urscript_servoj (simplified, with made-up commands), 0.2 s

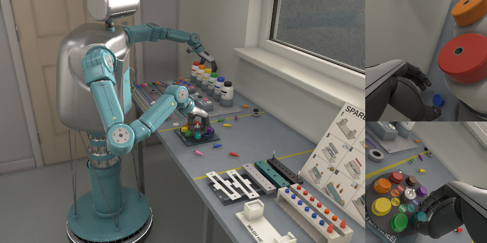R joints 30 45 -27 127 42 -80 22, 461 -206 48, 0 0 -100, 90 43 0, 18, tips 16 30 124, 24 63 125, 6 63 125. L joints 89 67 -98 46 131 -50 -57, 554 583 46, 0 0 -100, -94 34 0, 44, tips 15 -17 124, 24 -76 125, 7 -77 125. Torso joints 263. Base. Camera 388 -1457 725, 1 89 -45, 100 0 1
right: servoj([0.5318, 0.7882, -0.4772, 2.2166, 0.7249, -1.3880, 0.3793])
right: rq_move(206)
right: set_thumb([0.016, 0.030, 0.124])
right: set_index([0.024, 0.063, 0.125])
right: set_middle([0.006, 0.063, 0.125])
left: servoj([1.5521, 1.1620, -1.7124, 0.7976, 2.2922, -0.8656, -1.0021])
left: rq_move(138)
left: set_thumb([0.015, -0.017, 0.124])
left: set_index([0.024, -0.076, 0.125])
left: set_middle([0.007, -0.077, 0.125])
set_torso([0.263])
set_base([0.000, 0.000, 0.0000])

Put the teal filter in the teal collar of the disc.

right: servoj([0.5215, 0.7871, -0.4812, 2.2092, 0.7156, -1.3738, 0.3753])
right: rq_move(246)
right: set_thumb([0.017, 0.040, 0.121])
right: set_index([0.023, 0.058, 0.124])
right: set_middle([0.006, 0.057, 0.123])
left: rq_move(137)
